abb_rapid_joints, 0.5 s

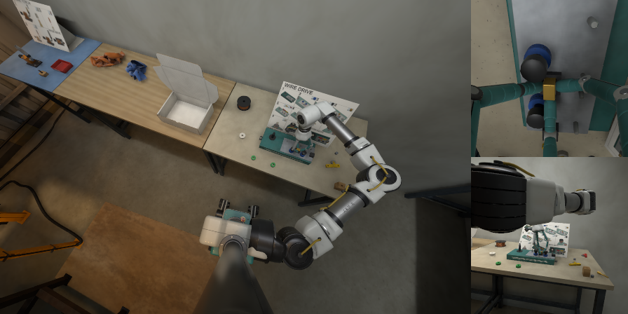R joints 107 47 -106 86 -88 97 -103, 560 -297 68, -11 -22 -97, 78 -62 6, 16, tips 0 -14 199, 13 7 198, -11 7 198. Torso joints 305. Base. Camera 106 -9 955, 35 9 -93, 21 -98 -1
MoveAbsJ [106.6,47.1,-105.7,86.4,-88.3,97.0,-103.2], vmax, fine, tool0;
g_MoveTo 15.5;
Set_thumb [0.0,-14.4,199.4];
Set_index [13.0,7.3,198.3];
Set_middle [-10.9,7.5,198.2];
Set_torso [304.8];
Set_base [0.0,0.0,0.0];

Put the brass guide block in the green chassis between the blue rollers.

MoveAbsJ [110.1,51.2,-104.1,87.4,-87.2,99.9,-85.4], vmax, fine, tool0;
g_MoveTo 29.6;
Set_thumb [0.0,-20.3,199.6];
Set_index [17.4,10.3,199.4];
Set_middle [-21.0,11.0,199.8];
Set_base [0.1,-0.1,0.0];
